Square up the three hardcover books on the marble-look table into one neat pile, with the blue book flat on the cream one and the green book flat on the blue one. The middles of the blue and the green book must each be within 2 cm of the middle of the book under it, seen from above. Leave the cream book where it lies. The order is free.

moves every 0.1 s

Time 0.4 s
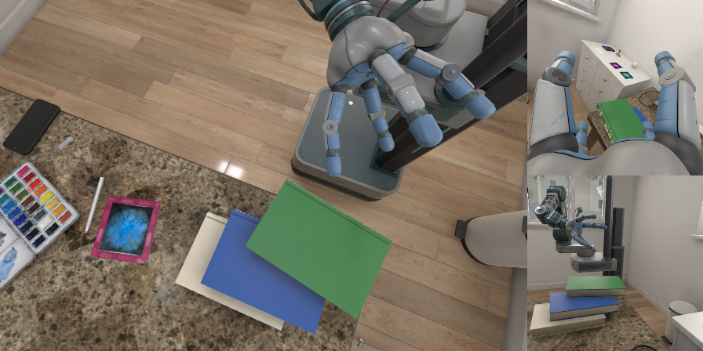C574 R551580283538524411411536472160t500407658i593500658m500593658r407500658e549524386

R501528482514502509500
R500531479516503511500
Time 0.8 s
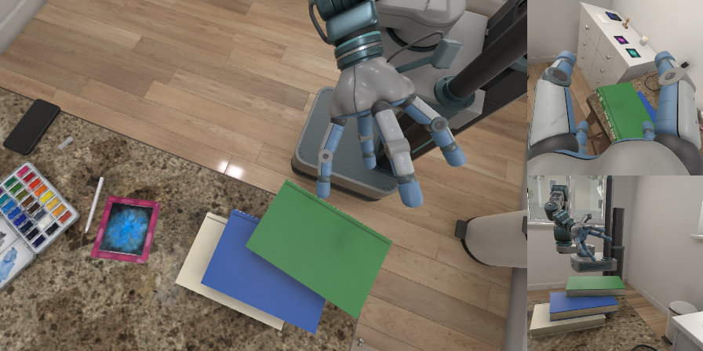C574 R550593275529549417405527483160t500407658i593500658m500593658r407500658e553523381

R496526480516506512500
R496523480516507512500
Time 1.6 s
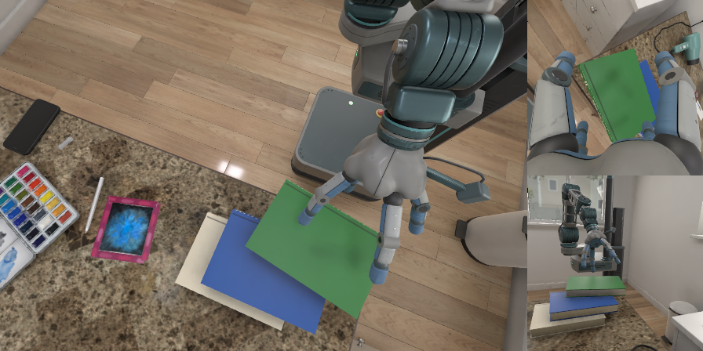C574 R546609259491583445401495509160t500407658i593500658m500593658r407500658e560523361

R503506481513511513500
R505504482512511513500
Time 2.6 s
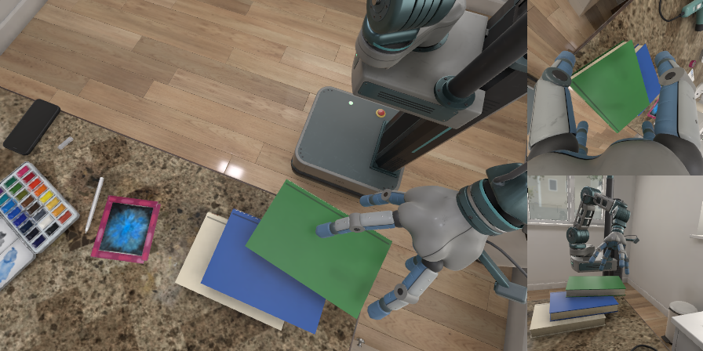C574 R550611249458587475411466529160t500407658i593500658m500593658r407500658e577528330

R499506500
R498513500
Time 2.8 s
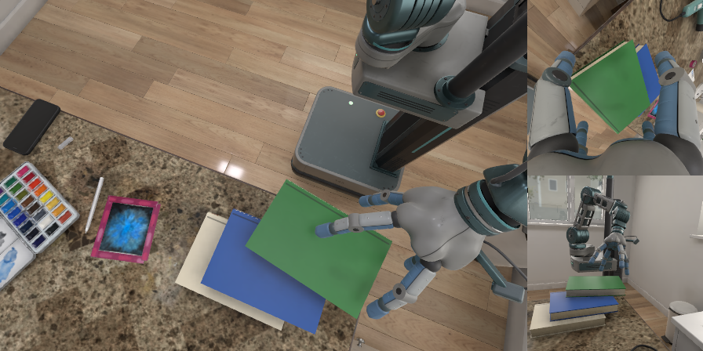C574 R550613249458587475411466529160t500407658i593500658m500593658r407500658e577528330

R497521500
R496523500
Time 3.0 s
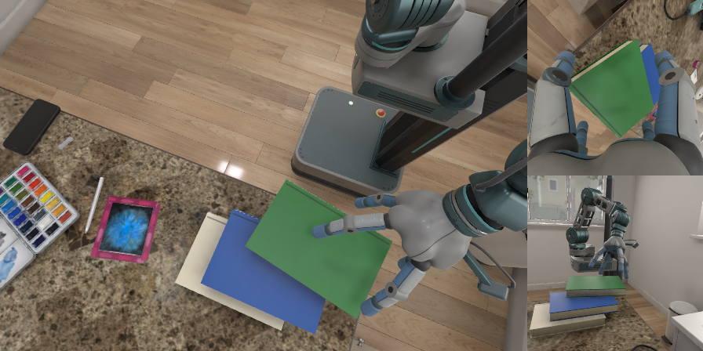C574 R550617249458587475411466529160t500407658i593500658m500593658r407500658e576529328

R492519499
R488512498
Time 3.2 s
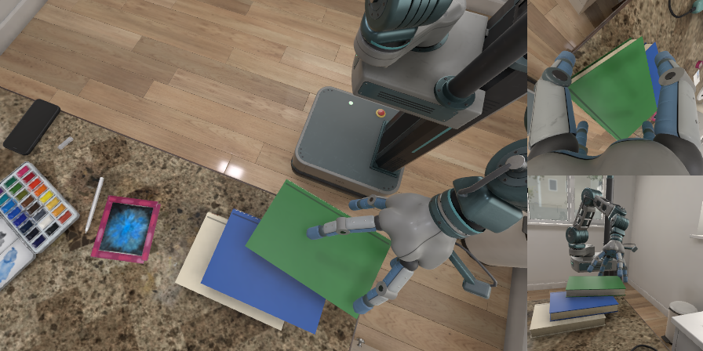C574 R548621249458587475411465529160t500407658i593500658m500593658r407500658e576530327

R485505497
R483500496500499500500
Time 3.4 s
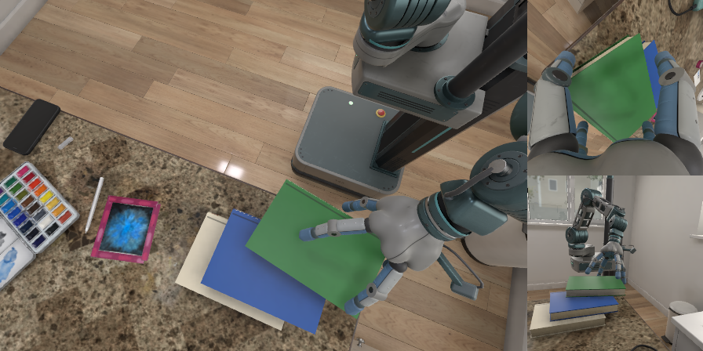C574 R544622248458587475411466529160t500407658i593500658m500593658r407500658e574531326

R481498494499497500500
R478497492499496501500
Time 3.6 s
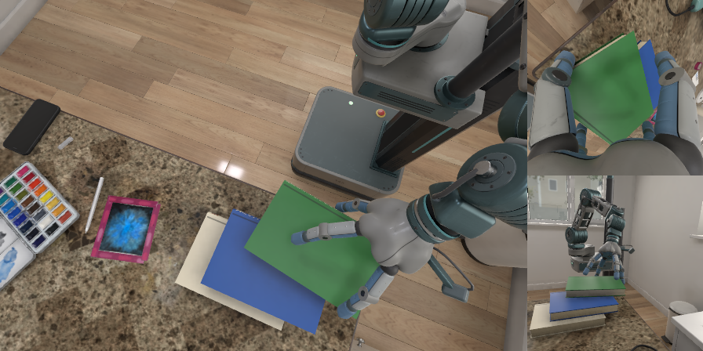C574 R540621247459587474410466527160t500406657i593500658m500593658r403500656e573532326

R475497491498495502500
R475497490498495502500r504500502
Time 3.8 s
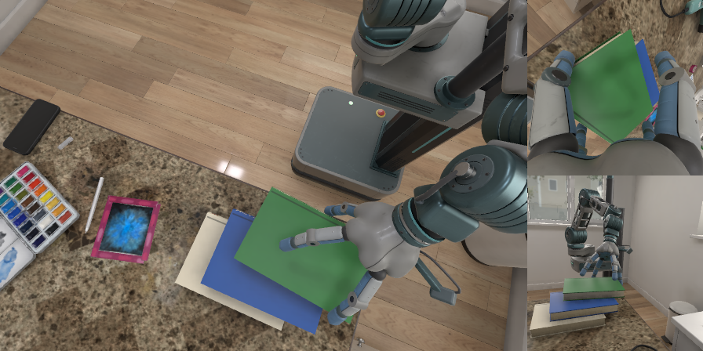C574 R535621245459586471409465524160t500406657i593500658m500593658r403500656e570532325

R475496490498495502500r505500502
R476496490499494502500
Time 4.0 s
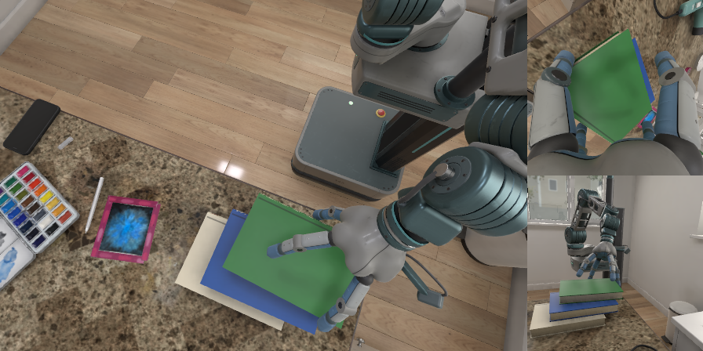C574 R530620243459586469409464521160t500406657i593500658m500593658r403500656e568533325

R476496490499494502500r506500503
R476496491498495502500t500502501r507500503
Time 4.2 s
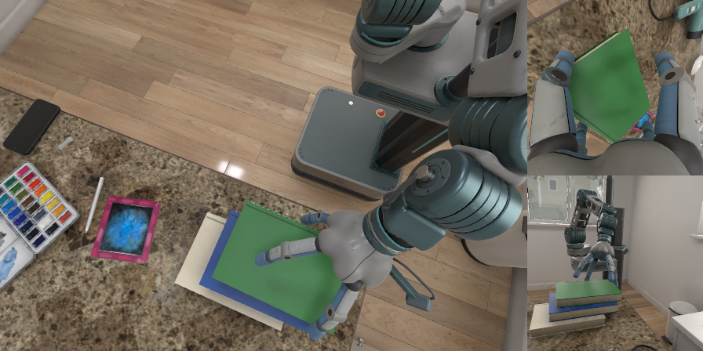C574 R525619240459585467409463517160t500405657i593500658m500593658r404500656e566534325

R480497492498496502500
R486498494499496501500r507500503
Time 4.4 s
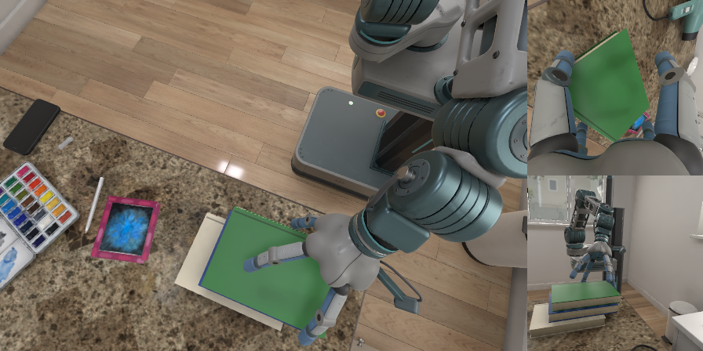C574 R521619239459584465409462515160t500405657i593500658m500593658r405500657e564534324

R497499498
R504499502t500503501r508500503
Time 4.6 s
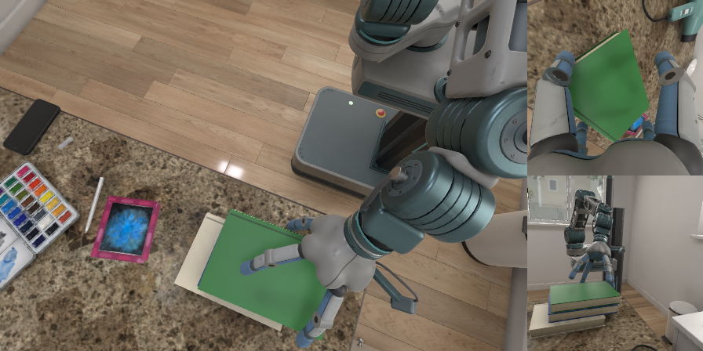C574 R521619239459584465409462514160t500406658i593500658m500593658r406500658e563535324

R506499503
Rt500501500
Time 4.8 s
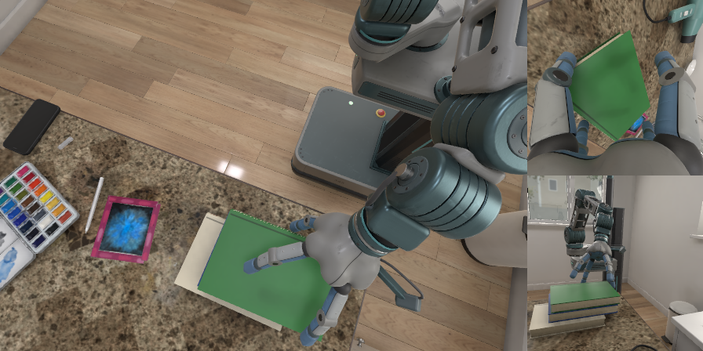C574 R522619239459584464409462514160t500408658i593500658m500593658r410500659e563534325

Rt500499500
Rt500498499r501500500
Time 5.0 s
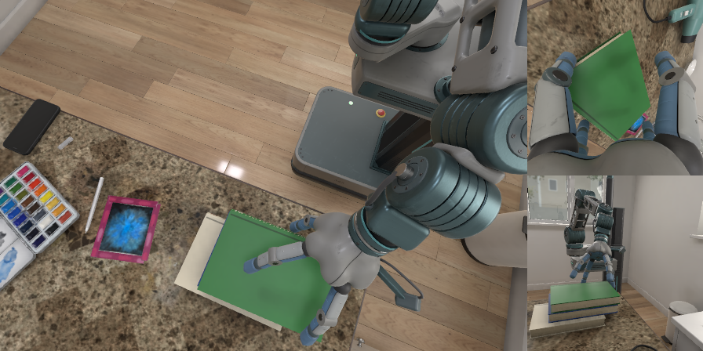C574 R522619239459584464409462514160t500407658i593500658m500593658r411500659e563534325

hold
R501501499499503501500r499500499
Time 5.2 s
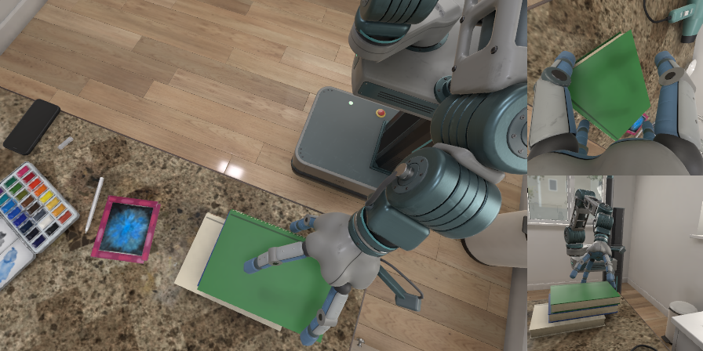C574 R522619239459584464409462515160t500407657i593500658m500593658r411500659e563534325

R502503498499508501500r497500499
R504507497499512502500r496500499
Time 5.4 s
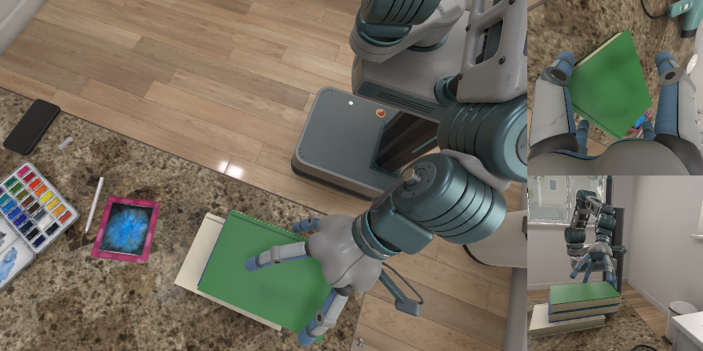C574 R522619239456583467410461521160t500406657i593500658m500593658r409500658e564535323

R504510497499515502500
R503514497499512502500
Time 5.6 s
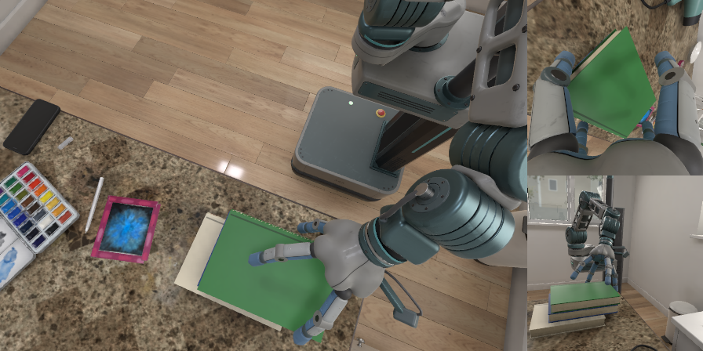C574 R523622238451582471414460531160t500406657i593500658m500593658r407500658e567536319

R501518498499506501500
R496517499500502501500
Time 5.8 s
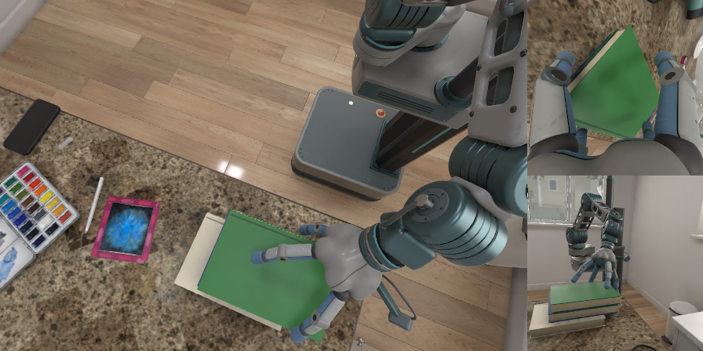C574 R523626238450582472415460534160t500406657i593500658m500593658r407500658e568538316

R489509499
R485503498500500500500
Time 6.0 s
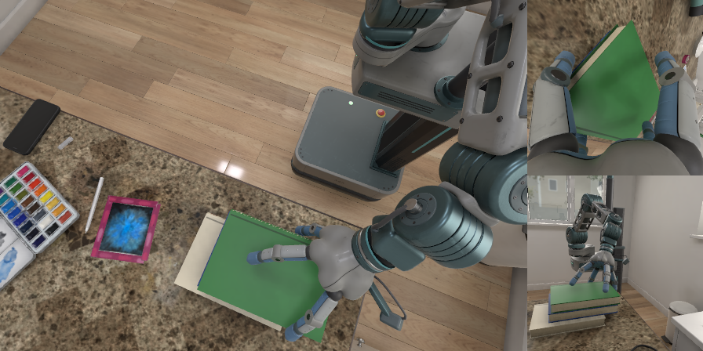C574 R520627237449582473415459534160t500406657i593500658m500593658r407500658e567540315

R481499499
R479498500
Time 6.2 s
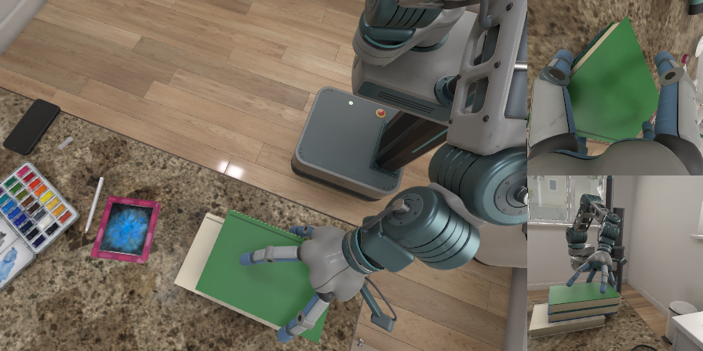C574 R517627237450582473415460534160t500404656i593500658m500593658r405500657e566540314

R476497500499501501500t500503502
R475497500t500504502
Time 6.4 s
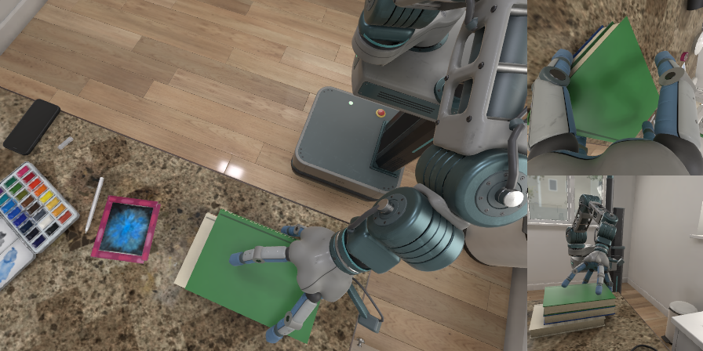C574 R513627237449582473415459535160t500403656i593500658m500593658r404500657e564541314

R476497500r503500501
R477497501499500501500t500506503r504500501
